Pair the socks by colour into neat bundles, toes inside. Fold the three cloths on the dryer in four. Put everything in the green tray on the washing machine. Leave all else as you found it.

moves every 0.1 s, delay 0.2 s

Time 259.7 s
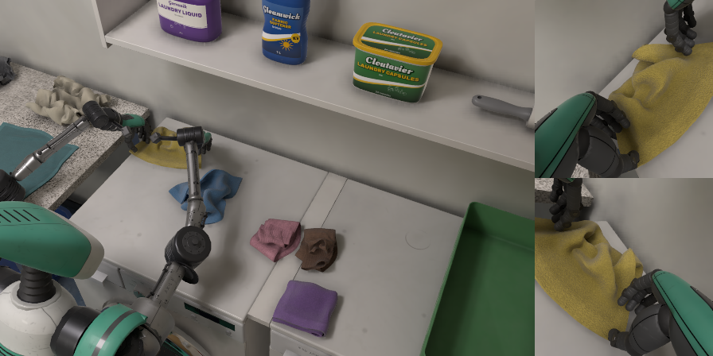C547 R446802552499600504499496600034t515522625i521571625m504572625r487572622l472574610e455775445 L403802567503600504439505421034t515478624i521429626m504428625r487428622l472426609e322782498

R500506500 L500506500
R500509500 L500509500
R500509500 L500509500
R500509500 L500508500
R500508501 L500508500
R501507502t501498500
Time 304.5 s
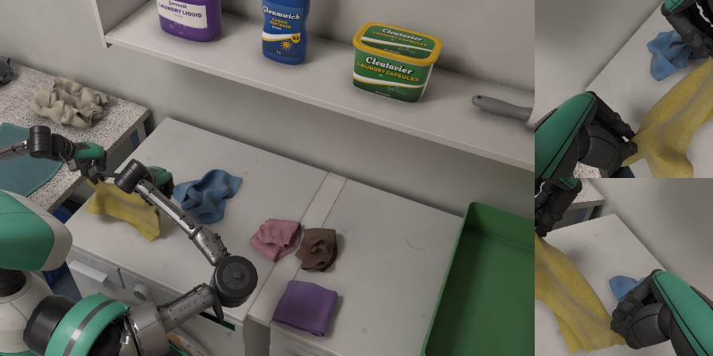C547 R427774484500600500518500598000t518535624i521548625m504544624r488547622l472549609e485753408 L388773503500600501433501426000t517466625i521450626m503453625r487453622l472451609e291757483

R491486484 L492487483
R493489486 L494489486
R495492490 L495492490
R497496493 L496495493
R498498497
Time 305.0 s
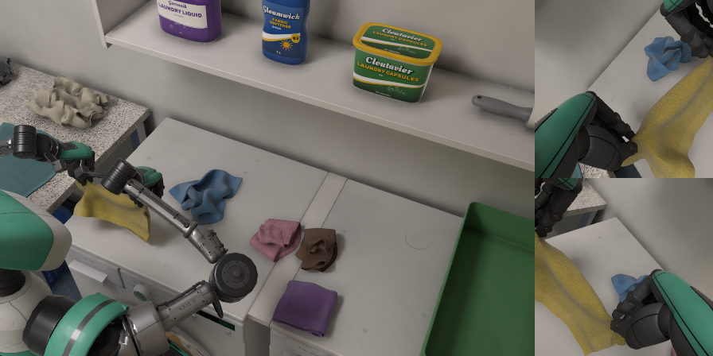C547 R423767477500600500518500598000t518535624i521548625m504544624r488547622l472549609e485750408 L384767496500600501433501426000t517466625i521450626m503453625r487453622l472451609e290754482

hold
hold
hold
hold
hold
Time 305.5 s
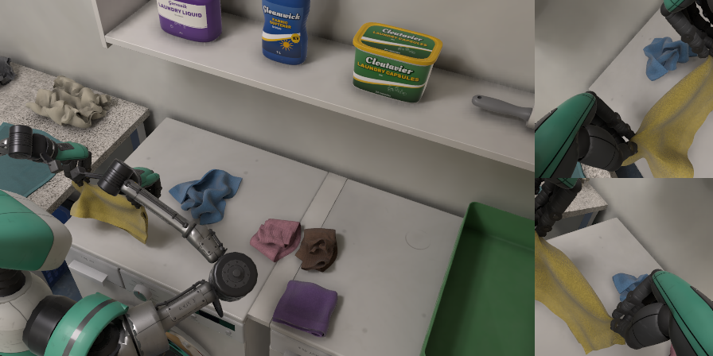C547 R423766475500600499518501598000t518535624i521548625m504544624r488547622l472549609e485750408 L383766494500600500433500426000t517466625i521450626m503453625r487453622l472451609e289754481

hold
hold
hold
R500500499 L500500499501500501500
L500500499502499502500
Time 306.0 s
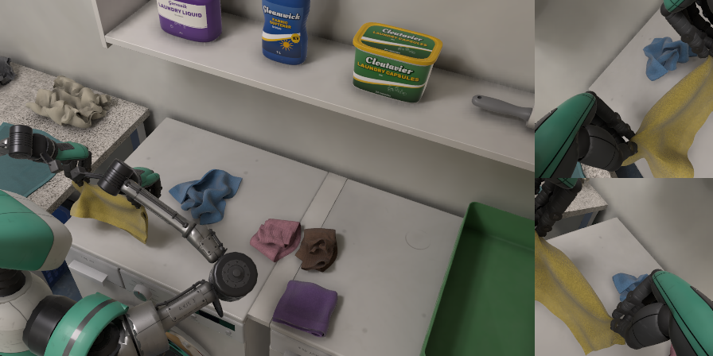C547 R423766475500600499518501598000t518535624i521548625m504544624r488547622l472549609e485750408 L383766494500600500433500426000t517466625i521450626m503453625r487453622l472451609e289754481

L500500498503498504500
R499500498 L500500498504498505500
L501500498505498506500
R499500498 L500500497506497507500
R499500498501500500500 L500501497506497507500
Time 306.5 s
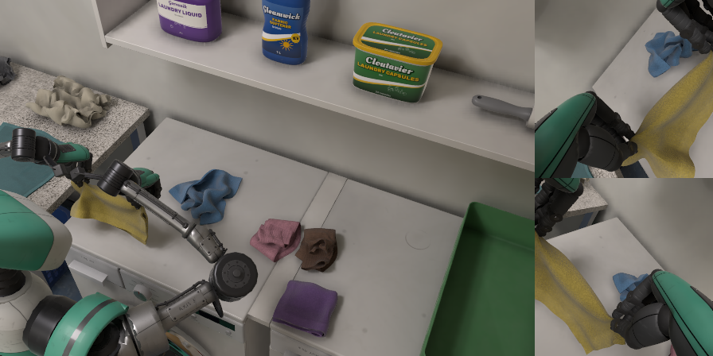C547 R422766475500600499518501598000t518535624i521548625m504544624r488547622l472549609e485750408 L383766494493600506435500424000t517466625i521450626m503453625r487453622l472451609e293752483

R499500497 L500501497506497508500
L501501497506497508500e513488505
R499500498 L501500497506496508500e511483504
R499500498 L500500497505496507500e508481502
R499500498 L500500497505497507500e509481501
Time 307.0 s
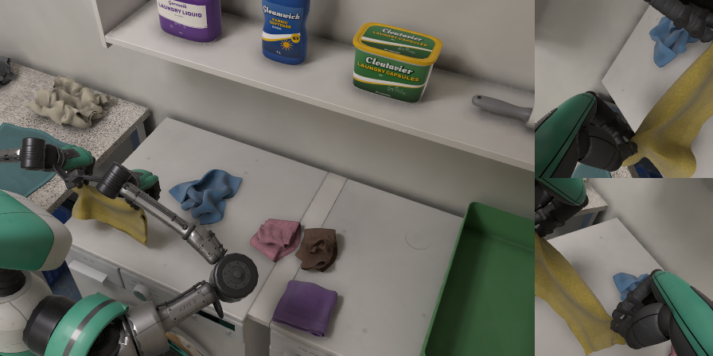C547 R422766474500600500518500598000t518535624i521549625m504544624r488547622l472549609e485750408 L383766493479597516439500421000t517466625i521450626m503453625r487453622l472451609e299748486

R499500498 L500501497505498507500e508484501
R500500498 L500501498505498507500
R500500498 L500501498503498505500e507488500
L500500499502498503500
hold
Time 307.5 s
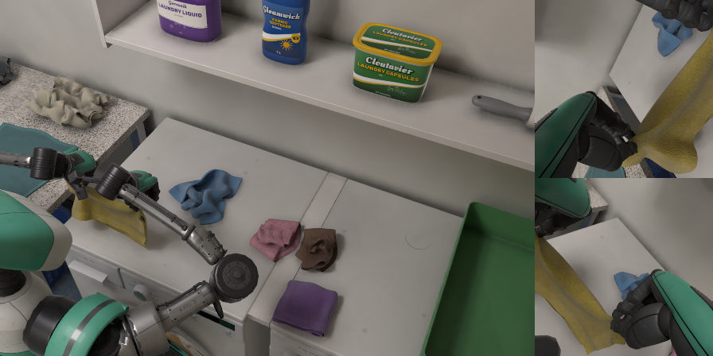C547 R422766473500600500518500598000t518535624i521549625m504544624r488547622l472549609e485750408 L383767492468592522442500418000t517466625i521450626m503453625r487453622l472451609e303741486

hold
hold
hold
hold
hold
R500499499
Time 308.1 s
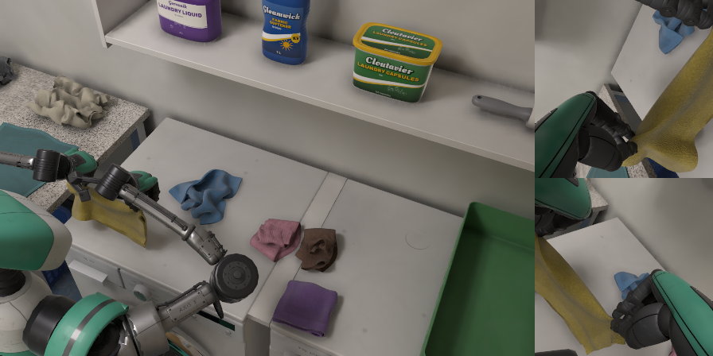C547 R422767473500600500518500598000t518535624i521549625m504544624r488547622l472549609e486750407 L383767492467592522444500417000t517466625i521450626m503453625r487453622l472451609e304739486

hold
hold
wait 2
R499500498 L498500499499500499500e496497498
R498501497 L497501497498501497500e490496496
R498503496 L496502496497502495500
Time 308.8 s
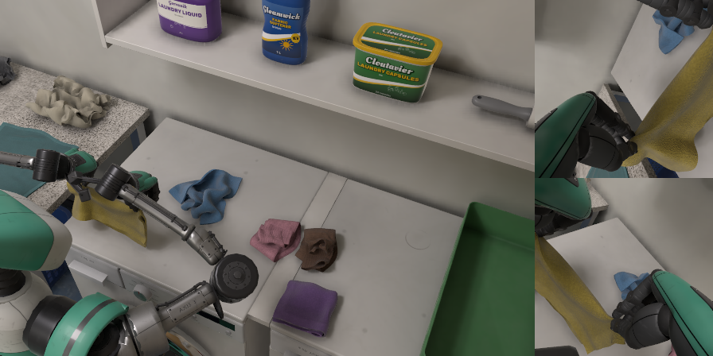C547 R422766473500600500518500598000t518535624i521549625m504544624r488547622l472549609e486750407 L383767492467592522444500417000t517466625i521450626m503453625r487453622l472451609e304739486

R497504496 L496503496496503493500e480500493
R498507497 L496506497494503492500
R498508497 L496507498494503492500
R499510498 L497509499494503492500
R499510499 L498510500494502492500
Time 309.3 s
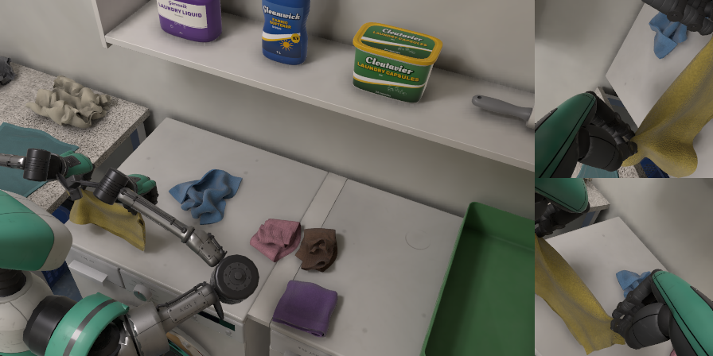C547 R420769471500600500518500598000t518535624i521549625m504544624r488547622l472549609e486751407 L381769490477596517440500420000t517466625i521450626m503453625r487453622l472451609e295740483

R501512502e501502497 L500511502494502493500
R502513505 L501513505495502493500e486514494
R504515508500501500500 L503515509495502494500
R506517511 L504517512495502494500
R507517513500501500500 L506516514496502495500
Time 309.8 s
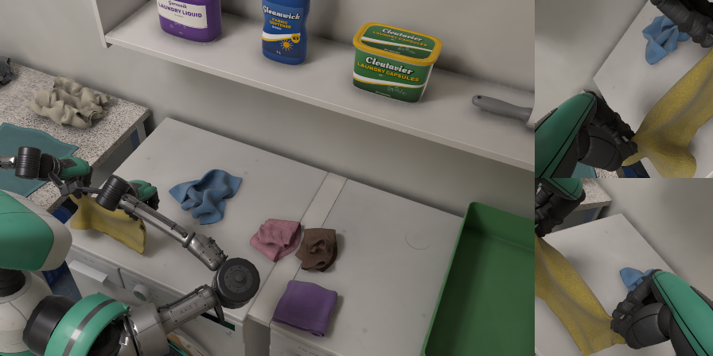C547 R421775472500600500518500598000t518535624i521549625m504544624r488547622l472549609e487754406 L381775491490599508437500422000t517466625i521450626m503454625r487453622l472451609e287746480

R507517514500501500500 L506516515497501496500
R507515513 L506515514498500497500
R507515513 L506515513499500498500
R507514512 L506514512499500498500
R506513513500501500500 L507513513499499498500
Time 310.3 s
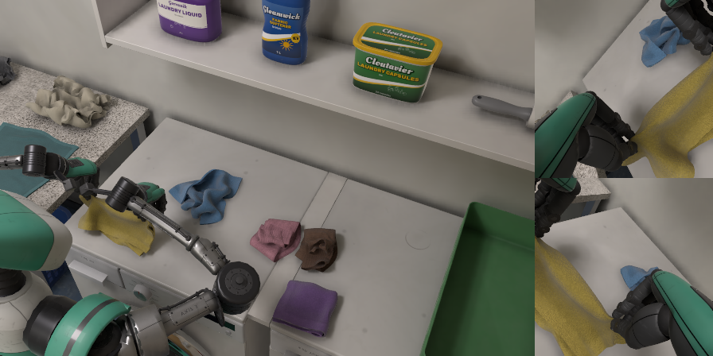C547 R424782478500600500519500598000t518535624i521549625m504544624r488547622l472549609e486757406 L384782497497600502436499424000t517466625i521450626m503454625r487453622l472451609e285750479

R506513513 L506513513
R507514513 L507513514499499499500
R507513513501501500500 L506513514
R507513513 L507513514500499499500
R507513513500501500500 L507512513
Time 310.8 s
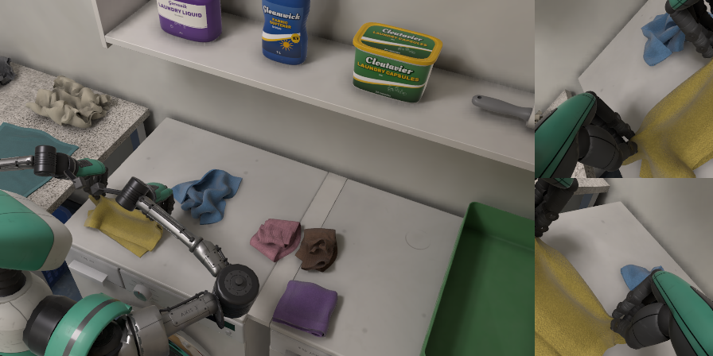C547 R427790484500600499520501598000t518535624i521549625m504544624r488547622l472549609e486760406 L388790504499600500436499423000t517466625i521450626m503454625r487453622l472451609e287753480

R507512514500501499500 L507512513
R507512514e497501504 L506512514500499500500
R506512514501502500500 L506512514
R507511512 L506511513
R506510510500502500500 L506510511
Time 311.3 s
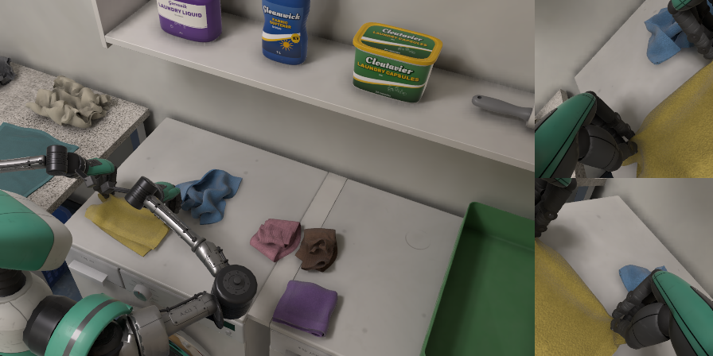C547 R430796491500600500522500598000t518535624i521549625m504544624r488547622l472549609e485763408 L391796511499600500437500422000t517466625i521450626m503454625r487453622l472451609e290756482

R504507508 L505507508501499500500
R503504506 L503504506
R501502503 L501502503
hold
hold
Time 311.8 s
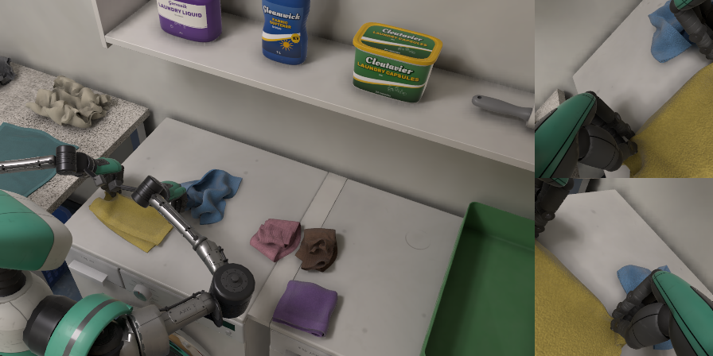C547 R433801497500600500524500597000t518535624i521549625m504544624r488547622l472549609e483764409 L394801516499600500438500421000t517466625i521450626m503454625r487453622l472451609e293758483

hold
R501499501t502534483i497481490m501495496r499502500l499502500 L500499500t502464483i497520490m502507496r500498500l500498500
Rt500516493i499498497m500508499r499512501l498508501 L501499501t500482492i499504497m501495499r500492500l499493501
R501499502t498494499i500516500m499520501r499521501l498519501 L502499501499500499500t498504499i500485500m501480501r499483501l498481501e501496501
Rt497485501i499521500m499524502r500523501l500521500 L502499501t497513500i499481500m500477501r500481500l500478500
R500499502t497480502i499520500m500518501r501514499 L501499502t498517501i499481499m501481500r501487500
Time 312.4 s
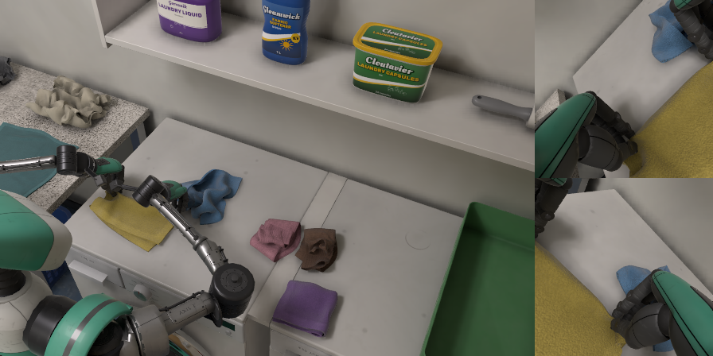C547 R433801497500600500524500597000t518536624i522550625m505547624r487551622l472552610e483764409 L394801516499600501438500421001t518466624i522449626m503452625r487451622l472448610e294758483

R500499502t499489501i500511500m500510500l502507499 Lt499511501i500489500r501491499
R500499502501501501500t500497500i500503500m500504500l501503499 L501499501t500503500i500497500m500497500r500494499l501497499
R501499501i500499500m500501500 L501499501
R501499502l500501500 L502499502t500499500m500501500r500498500
R501499502
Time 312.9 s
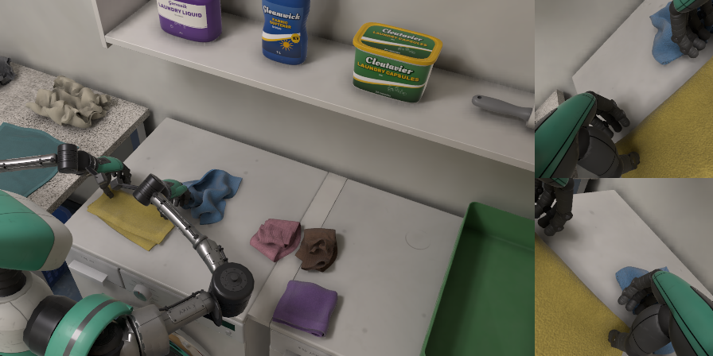C547 R433801498500600500525500597036t515521624i521573625m504572625r488572621l472573609e483765410 L395801517500600500438500421037t515479624i521427626m504427625r488429622l472426610e294757484

R500499502 L501499501
R500499501 L501499501
R500499501
hold
hold
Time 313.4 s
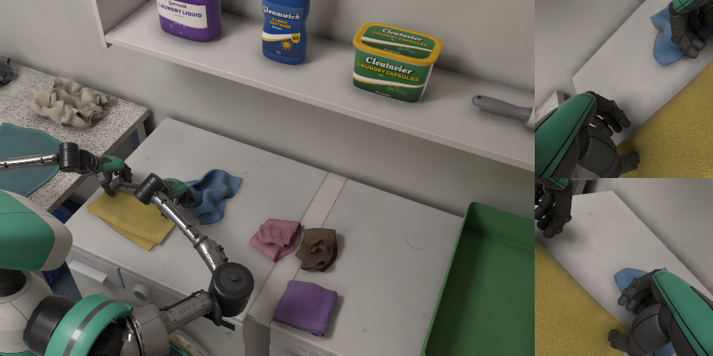C547 R434800499500600501525500597036t515521624i521572625m504572625r488572621l472574609e483765410 L395800518500600500438500422035t515479624i521428626m504428625r488427621l473425609e295757484

hold
R500496499500499500500 L499496501
R501491499499498500500 L498491501500501500500
R502485499499496500500 L497485502500502500500
R502482498500495499500 L496482502500503500500
R501482498500493499500 L494481502500503500500
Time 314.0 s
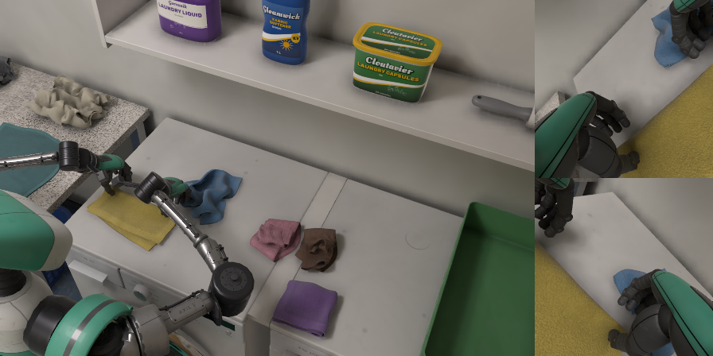C547 R434799499500600500524500597036t515521624i521572625m504572625r488572621l472574609e483764410 L395799518500600500438500422035t515479624i521428626m504428625r488427621l473425609e295756484

R500483497500491500500e503490496 L493483501501503500500
R499485496500489500500 L492484500500504500500
R497487494500488500500 L491485499500504500500
R495489492500487500500 L489487497500504500500
R495488491500486500500 L488487495500505500500
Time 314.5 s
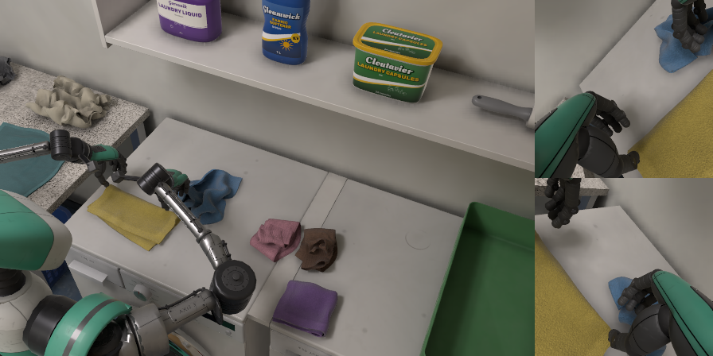C547 R434791498500600500511500599036t515521624i521572625m504572625r488572621l472574609e484760408 L392790519500600500433500425035t515479624i521428626m504428625r488427621l473425609e292753483

R494489489500484500500 L486488493500505500500
R492490486500483500500 L485489490500505500500
R491492484500482501500 L484491489500505500500
R490494483500481501500 L483493488500505500500
R490496484499481500500 L484495488500504500500
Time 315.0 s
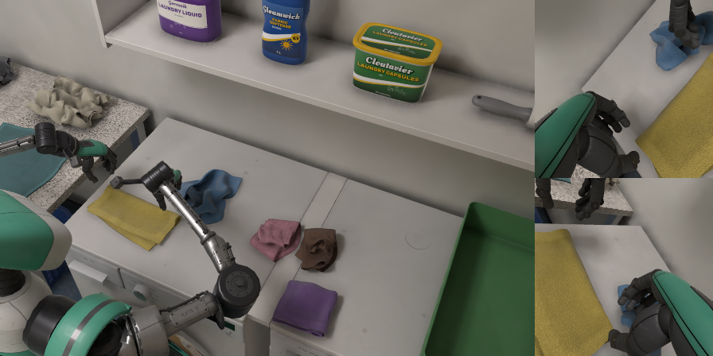C547 R431785493501600500485500599036t515521624i521572625m504572625r488572621l472574609e487759405 L386784517500600500428500431035t515479624i521428626m504428625r488427621l473425609e286752480

R490497485500483500500 L485497488500504500500
R492498488500486500500 L488498490
R495499491500490500500 L491499493500503501500
hold
R499500499 L499500499
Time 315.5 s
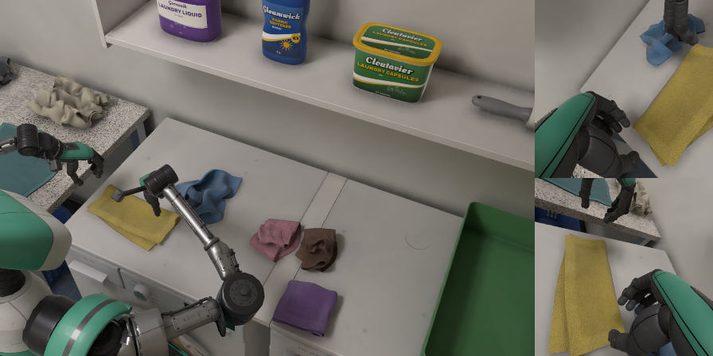C547 R427783485500600500456500590036t515521624i521572625m504572625r488572621l472574609e489760401 L378782511501600500423501436035t515479624i521428626m504428625r488427621l473425609e278752474

hold
hold
R500500499
R500501499500499500500t500494500i500506500m500506500r500506500l500506500 L500501499500499499500t500506500i500494500m500494500r500494500l500494500
R500503498500497501500t500493500i500508500m500508500r500508500l500508500 L500503498500498499500t500508500i500492500m500492500r500492500l500493500
R501506497501494501500 L501506497500496499500l500494500
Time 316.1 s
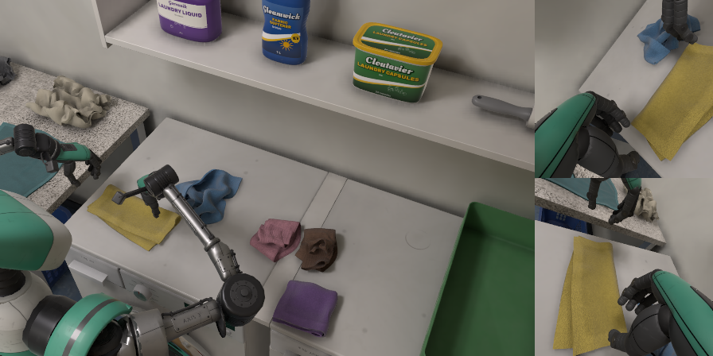C547 R426783484500600500452500588036t515521624i521572625m504572625r488573621l472575609e489761401 L377782510500600500422500437036t515479624i521428626m504428625r488427621l473425609e277752473

R501508495502491501500t500497500e504503491 L502509496501494499500
R502511493503488501500 L502512495502492498500t500501500
R502513492503486502500 L502514493502491497500
R502514491502485503500 L502515493502490497500
R502514492502485503500 L503515493503490498500
